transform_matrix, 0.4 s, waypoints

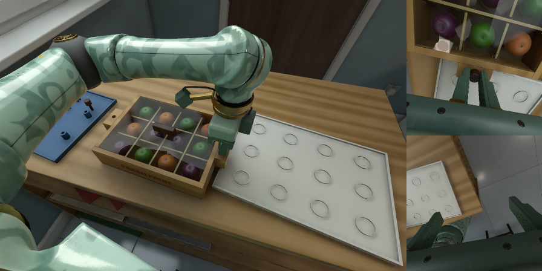R 541 -384 303, 0 0 -100, 0 -100 0, 110. L 433 99 76, -1 -1 -100, 99 10 -1, 16. Base. Head 26 52. Camera 187 33 441, 55 27 -79, 44 -90 0
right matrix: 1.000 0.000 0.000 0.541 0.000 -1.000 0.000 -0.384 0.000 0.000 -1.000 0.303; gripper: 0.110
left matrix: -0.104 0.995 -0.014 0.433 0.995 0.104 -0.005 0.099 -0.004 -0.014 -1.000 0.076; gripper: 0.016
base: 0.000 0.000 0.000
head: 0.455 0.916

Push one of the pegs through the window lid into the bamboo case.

right matrix: 1.000 0.000 0.000 0.542 0.000 -1.000 0.000 -0.384 0.000 0.000 -1.000 0.303
left matrix: -0.104 0.995 -0.013 0.433 0.995 0.104 -0.005 0.099 -0.004 -0.014 -1.000 0.075; gripper: 0.000
